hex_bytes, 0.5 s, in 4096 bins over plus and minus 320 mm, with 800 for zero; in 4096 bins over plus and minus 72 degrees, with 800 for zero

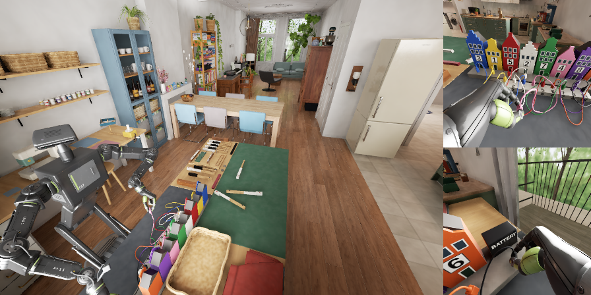R -441 1018 346, 60 78 16, 28 -1 -96, 2, tips 16 36 124, 16 60 126, 7 45 62, -10 43 56, -22 41 51. L -487 961 843, 7 78 -62, -99 -1 -11, 1, tips 15 -37 123, 16 -60 126, 7 -45 62, -10 -43 56, -22 -42 50. Base. Camera 1077, -1 51 86, 100 2 0

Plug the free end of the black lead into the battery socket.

800802802800800800E4F7FA7D48027FC81E7FE8007F68288017F38248037EF81C8017FE802800800800FFF800800800800800800800800800800800800800800800800800800
